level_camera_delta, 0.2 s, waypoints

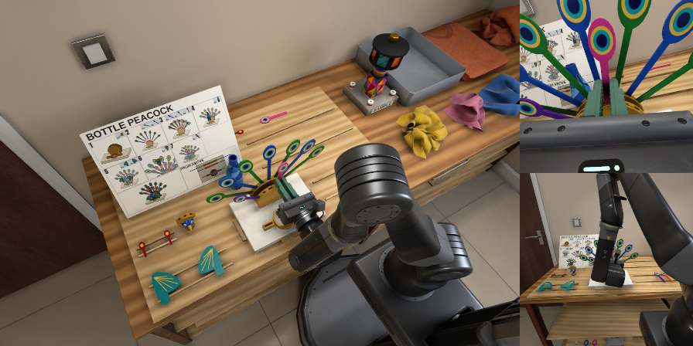R 73 789 464, -47 1 88, 87 17 47, 9. Base. Camera 944, 1 85 53, 100 -2 0

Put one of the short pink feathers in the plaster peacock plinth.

R499510500500500500491 B500500500
